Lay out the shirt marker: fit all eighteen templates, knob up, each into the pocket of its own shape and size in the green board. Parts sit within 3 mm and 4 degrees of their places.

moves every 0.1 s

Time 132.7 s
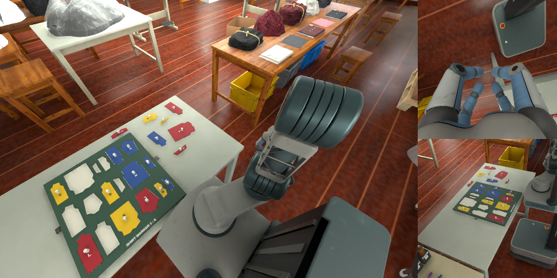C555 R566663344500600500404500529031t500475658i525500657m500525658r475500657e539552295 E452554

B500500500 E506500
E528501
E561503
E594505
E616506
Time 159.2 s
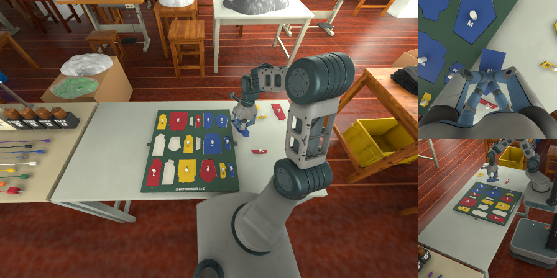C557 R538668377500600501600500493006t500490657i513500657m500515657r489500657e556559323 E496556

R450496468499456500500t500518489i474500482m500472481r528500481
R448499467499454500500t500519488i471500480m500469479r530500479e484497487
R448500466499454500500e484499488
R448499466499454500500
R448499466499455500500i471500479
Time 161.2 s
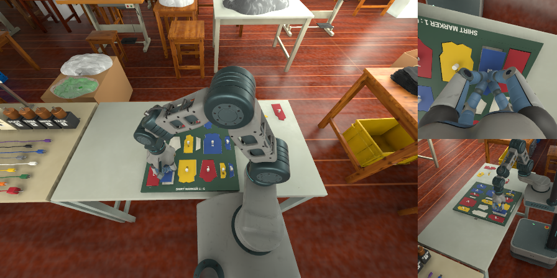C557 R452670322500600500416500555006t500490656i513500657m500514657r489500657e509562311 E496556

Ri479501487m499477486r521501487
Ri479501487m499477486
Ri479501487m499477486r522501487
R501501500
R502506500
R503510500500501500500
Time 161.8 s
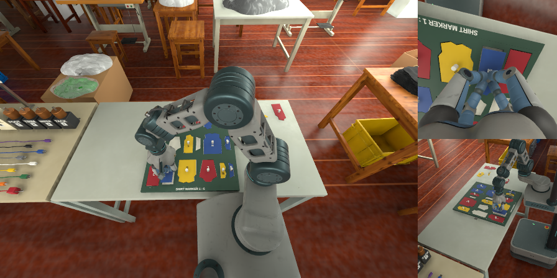C557 R452672322499600500416500554006t500490657i513500657m500514657r489500657e509562311 E496556

R502511500
R501511500
R500509500
R500507500
R500505500
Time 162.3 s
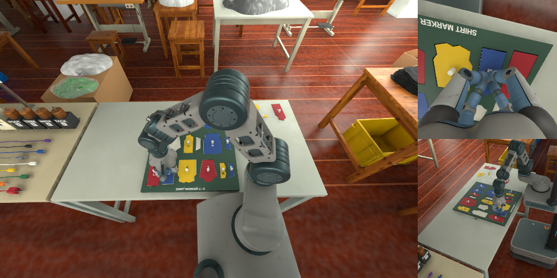C557 R453676322500600500416500555006t500490657i513500657m500514657r489500657e506564311 E496556

R500505500
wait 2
Rt500511494i483501489m499481489r518501489
R500499500t500504498i494500497m500493497r506500497
Rt500499500i501500500m500501500r499500500
R500498500t500497500i503500500m500503500r497500500e503502500
R500492500t500495500i505500500m500505500r495500500e505500499
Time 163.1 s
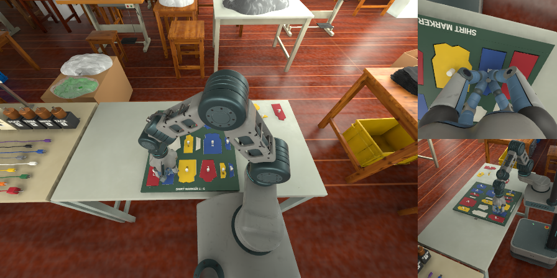C557 R453676322500600500416500555010t500488657i515500657m500517658r486500658e506564311 E496556

R502487500t500487500i512500500m500511500r488500500e509498497
R506484501500502500500t500489500i509500500m500508500
R513485503500506500500i505500500m500504500r493500500
R524487506500511499500
R534490509500516499500
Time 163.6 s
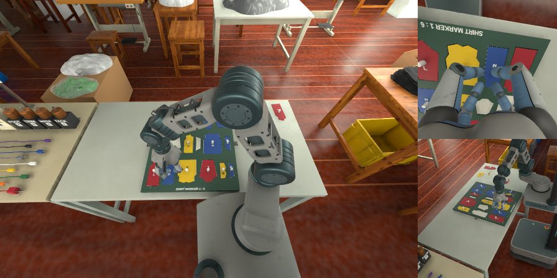C557 R458670324500600500421500562031t500475657i525500657m500525657r476500658e515561310 E496556

R546493512500520500500
R554496513500524500500
R558498514500526500500
R557499514499527500500
R558500515499527499500
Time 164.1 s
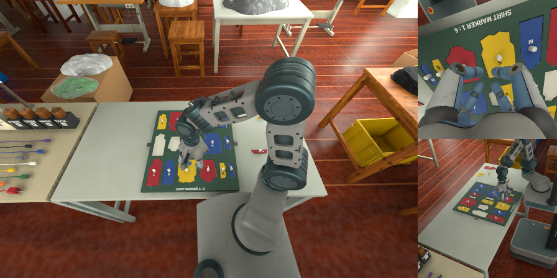C557 R485667330499600500454499589031t500475657i525500657m500525657r475500657e536555308 E496556

R558500515500526499500
R558500514500526499500
R558500514500526500500
R558500515500526500500
R558500515500526499500
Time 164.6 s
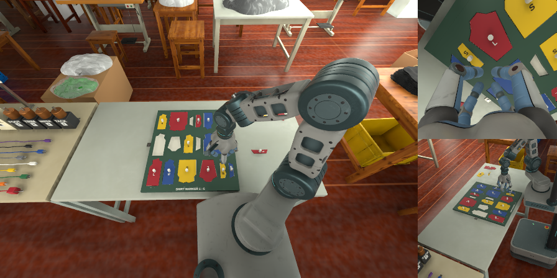C557 R515667338499600500500500600031t500475657i525500657m500525657r475500657e555553302 E496556

R558500515500526499500
R558500514500527499500
R558500514500527499500
R556500514500526499500
R550501513500523500500
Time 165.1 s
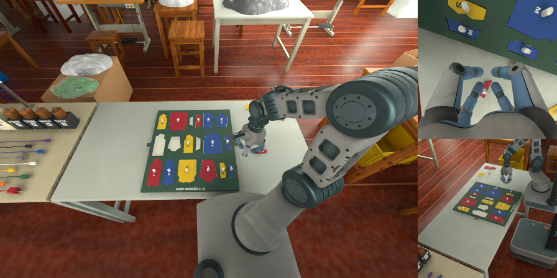C557 R546667345500600500547500588031t500475657i525500657m500525657r475500657e566552297 E496556

R543502511500519500500
R533503508500515499500
R524504506500511499500
R514505504500506499500
R508504503501503500500
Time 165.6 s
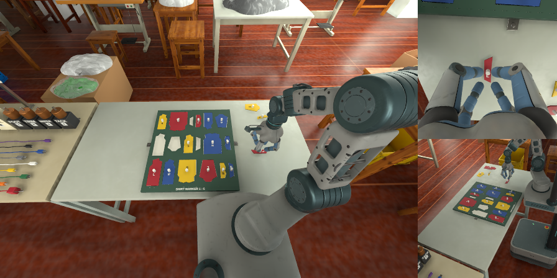C557 R562669349500600499567501574031t500475657i525500657m500525657r475500657e570553299 E496556

R503502501501502500500
R501501500
R500500500
hold
hold
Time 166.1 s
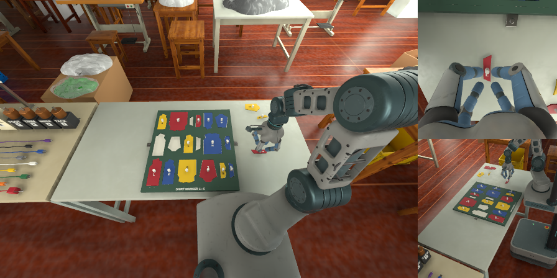C557 R563670349500600500568500573031t500475657i525500657m500525657r475500657e570553299 E496556

R500508500e501504505
R500516500t500504500i496500500m500495500r505500500e500506512
R500518500e499506514
R499515500t500504500i496500500m500495500r505500500
R500512499t500504500i496500500m500495500r505500500
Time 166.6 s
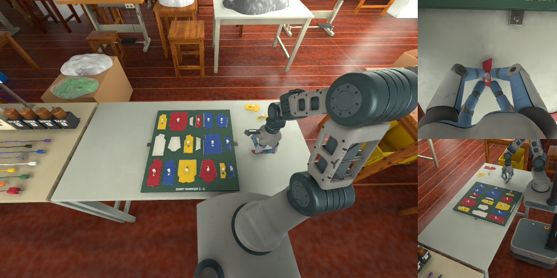C557 R562677349500600500568500573022t500480657i521500657m500520657r480500658e570555304 E496556

R500508499t500504500i496500500m500495500r505500500
R500504500t500504500i496500500m500495500r505500500
R500502500t500504500i496500500m500495500r505500500
Rt500504500i496500500m500495500r505500500
Rt500504500i496500500m500495500r505500500
Rt500499500i498500500m500500499r501500499
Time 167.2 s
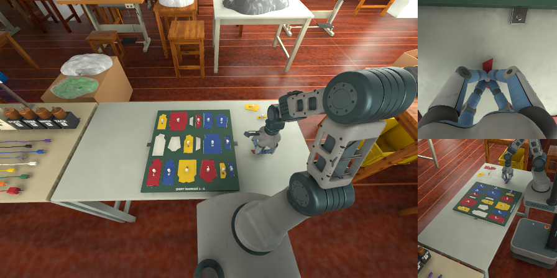C557 R562679349500600500568500573009t500485658i515500658m500513658r487500658e569556306 E496556

Rt500507496i489500494m500488493r512500493
Rt500515491i477500486m500476485r524500485
Rt500521487i470500479m500468478r532500478
Rt500519488m500470479r531500478
R500496500r530500479
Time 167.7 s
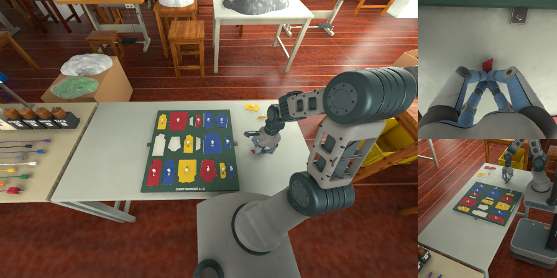C557 R562679349500600500568500573005t500487656i513500657m500511657r489500657e569556306 E496556

R500490500
R497485500500498500500
R491481502500494500500
R480481503499489500500
R469484505499483500500
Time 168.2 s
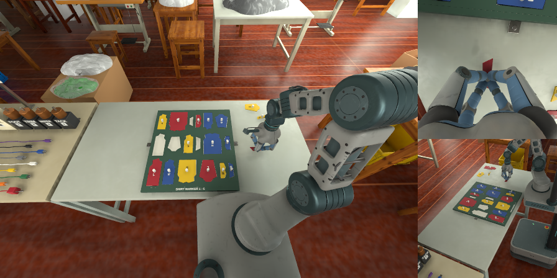C557 R558671350500600500562500578005t500487656i513500656m500511657r489500657e569554301 E496556

R457488507500476500500
R446492508500469500500
R439496508500465500500
R437499509500465500500
R438500509500465500500
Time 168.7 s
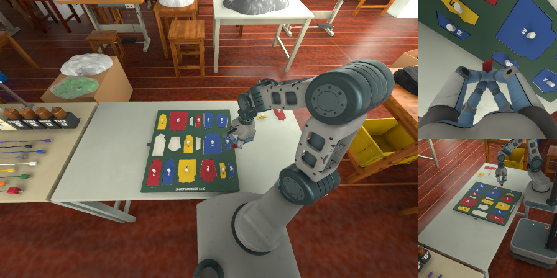C557 R531668354500600500512500599005t500487656i513500656m500511657r489500657e558554307 E496556

R438500508500465500500
R438500508500465500500
R438500509500465500500
R443500508500467501500e467512517
R450501507500471501500
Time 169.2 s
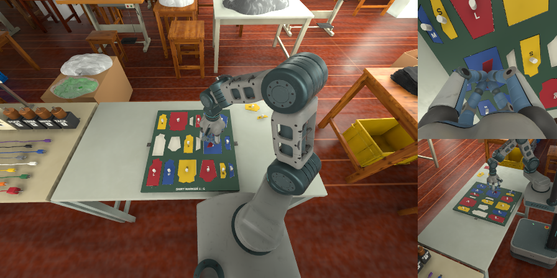C557 R499668358501600499451501587005t500487656i513500656m500511657r489500657e539558318 E496556

R460503505501477501500
R470504505501483501500
R480505503500489500500
R489504502500493500500
R494503501
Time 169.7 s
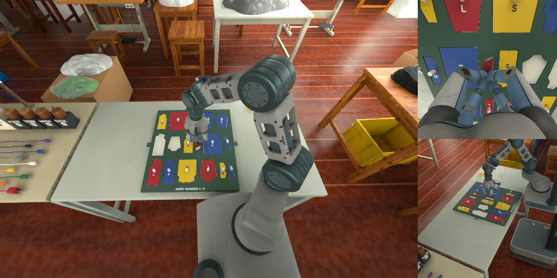C557 R485669360501600499428501570005t500487656i513500656m500511657r489500657e529562322 E496556

R498501501501499501500
hold
R500500500
hold
R500501500
R500506500
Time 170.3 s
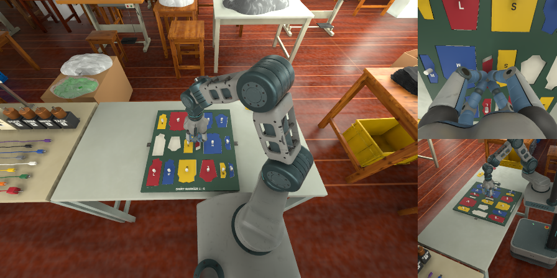C557 R484670361500600500427500569005t500487656i513500656m500511657r489500657e529562322 E496556

R501511500
R500512501
R500510501
R500508500
R500507500
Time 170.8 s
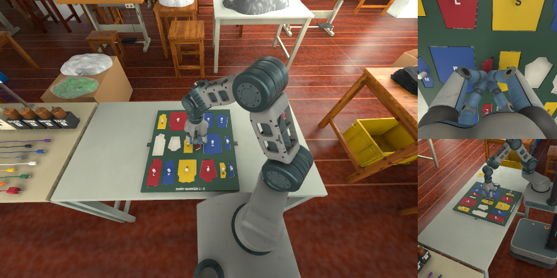C557 R484675361500600500428500569005t500487656i513500656m500511657r489500657e527564324 E496556

R500505500
R501505500t500518490i470500479r530500478
hold
hold
hold
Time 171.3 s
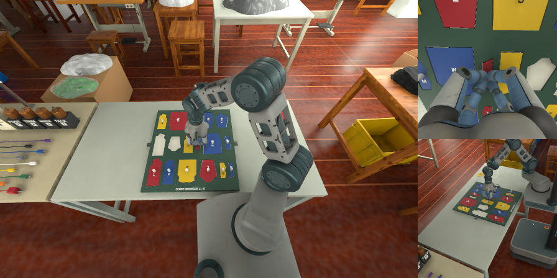C557 R484677361500600500428500569006t500487656i513500656m500511657r489500657e526565325 E496556

R500500500t500514492i477500485m500477485r523500485
R500499500t500505498i492500496m500492496r508500496
Rt500499500i501500500m500501500r499500500
R500497500t500497500i503500500m500503500r497500500
R500492500t500495500i505500500m500505500r495500500
R501487500t500489500i510500500m500512500r488500500
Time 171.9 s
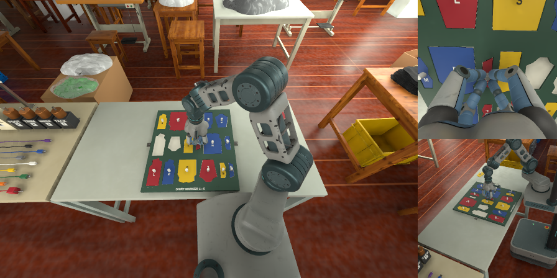C557 R484675361500600500428500569015t500482657i518500657m500516657r484500657e527564324 E496556

R505485502500502500500t500492501i508500500m500510500
R512485506500504500500r493500500
R523487512499508500500m500502500
R533490517499512500500
R543493522500516500500
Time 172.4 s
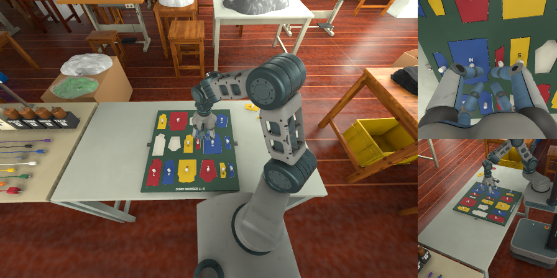C557 R495668366499600500438500578030t500475657i525500657m500524657r476500657e534561323 E496556

R550495525500519499500
R554498528500521499500
R554499529500521500500
R555500528500520500500
R555500527500520500500e526506508
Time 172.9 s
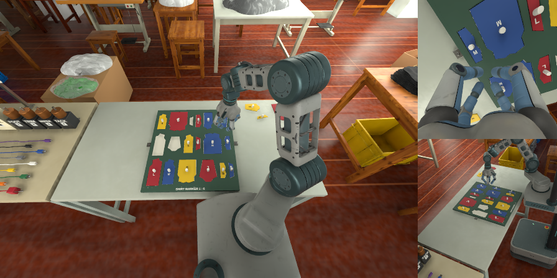C557 R523667381500600500470500595030t500475657i525500657m500524657r476500657e547561326 E496556

R555500528500521500500
R555500528501521500500
R554500528501520499500
R554500528500520499500
R554500528500521500500
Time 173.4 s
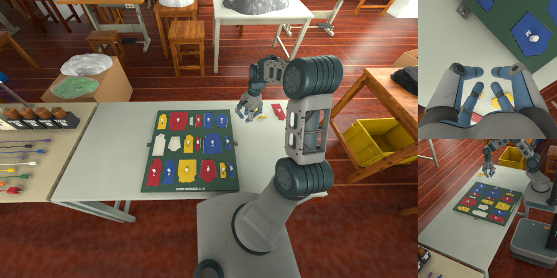C557 R552667395500600499507501600030t500475657i525500657m500524657r476500657e559565333 E496556

R553501527501520500500
R548501524501518499500
R541502521500515499500
R530504516500512500500
R522505511501509500500
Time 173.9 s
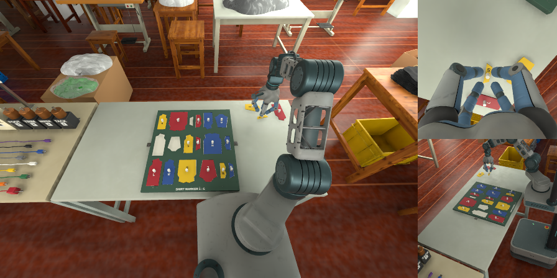C557 R573669406499600499535501594030t500475657i525500657m500524657r476500657e568572341 E496556

R513504507501505499500
R507503504501502499500
R503503502
R502501500500501500500
hold
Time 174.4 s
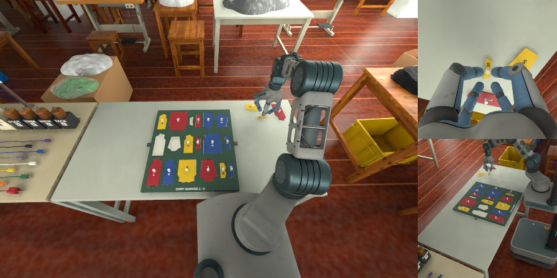C557 R577670407500600500539500592030t500475657i525500657m500524657r476500657e570574342 E496556

hold
R499507500e502505500
R499515500t500505500i496500500m500496500r505500500
R500518500
R499516500t500505500i496500501m500496500r505500500
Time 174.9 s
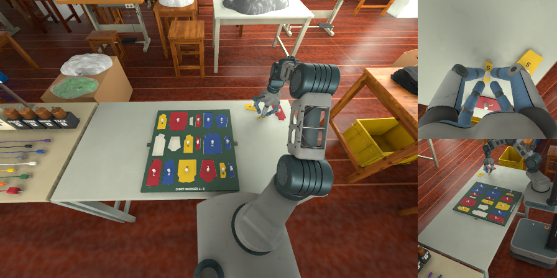C557 R576676407500600500539500592023t500480658i522500657m500521657r479500657e570576344 E496556

R499512500t500505500i496500501m500495500r505500500
R500508500t500505500i496500500r505500500
R500504500t500505500i495500500m500495500r505500500
R500502499t500505500i494500500m500495500r505500500
Rt500505500i495500500m500495500r505500500
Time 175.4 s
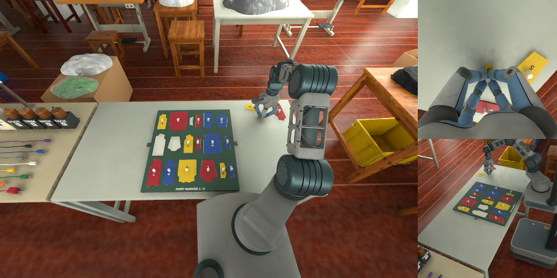C557 R576679407500600500539500592010t500487658i515500658m500515658r486500658e570578345 E496556

R500500500t500501500i495500500m500499500r505500500
Rt500505498i493500497m500493497r506500497
Rt500513493i482500489m500481489r518500489
Rt500520487i471500480m500471480r529500479
Rt500521486i469500478m500469478r531500478
hold
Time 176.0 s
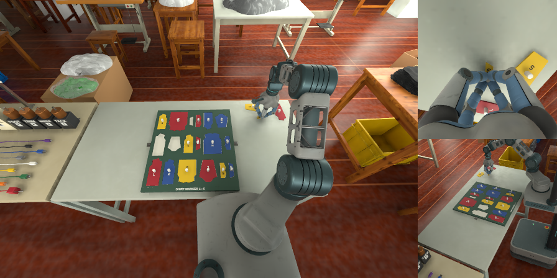C557 R576679407500600500539500592005t500489657i513500657m500514657r489500657e570578345 E496556

R500497500
R500491500
R497484500500499500500t500519488
R491480499500496500500
R480481498500493500500
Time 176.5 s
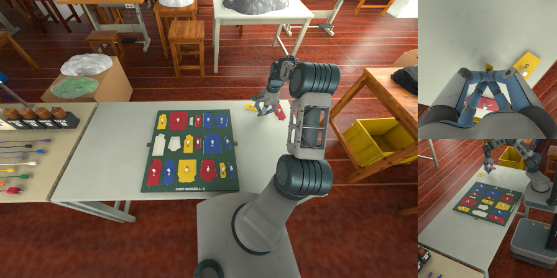C557 R575673407500600500537500593005t500489657i513500657m500514657r489500657e569575343 E496556

R469484497500489500500
R458488496500484500500
R447492495500480500500
R441496495500478500500
R439498495499478500500
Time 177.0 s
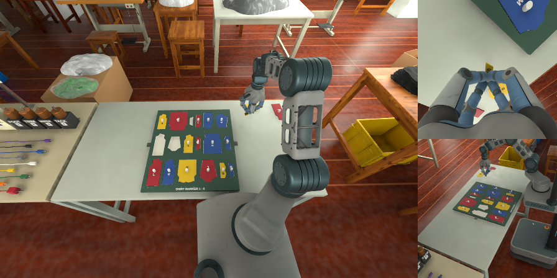C557 R552668405500600500507500600005t500489657i513500657m500514657r489500657e558570341 E496556

R439499495499478500500e472501501
R438500494500478500500e472503501
R439500494500478500500
R439500494500477500500
R439501494500477501500
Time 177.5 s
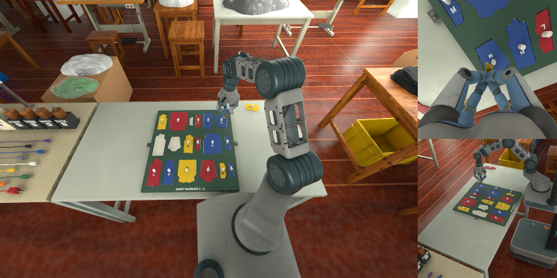C557 R520668402501600500467500595005t500489657i513500657m500514657r489500657e542572341 E496556

R439500494500478501500
R439500495500478500500
R438500495500477500500
R443501495500479500500
R451501495500482501500
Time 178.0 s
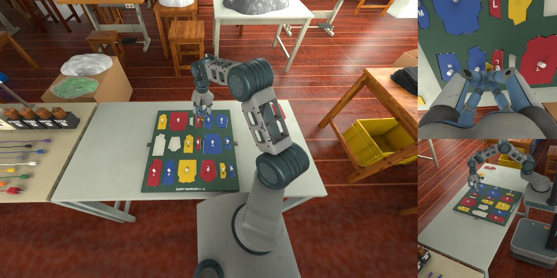C557 R488668400500600500433500574005t500489657i513500657m500514657r489500657e524575344 E496556

R461503496500486501500
R471504498501489500500
R480505498501492500500e488509501
R488504499
R495503500500498501500
